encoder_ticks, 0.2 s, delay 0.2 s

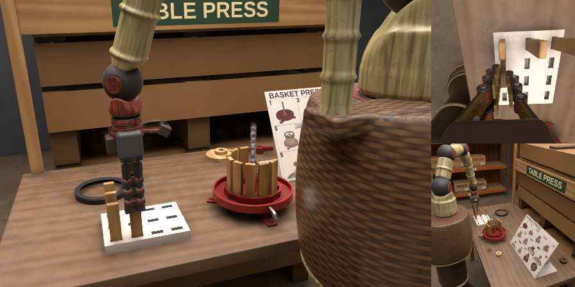R joints -54 33 45 81 0 21 -34, 349 441 110, 0 0 -100, 100 -3 0, 10. Torso joints 420. Base. Camera -479 544 526, 89 -33 -32, -35 -94 -2
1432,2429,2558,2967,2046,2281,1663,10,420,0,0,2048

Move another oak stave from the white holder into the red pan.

1440,2357,2555,3020,2046,2303,1683,0,420,0,0,2048
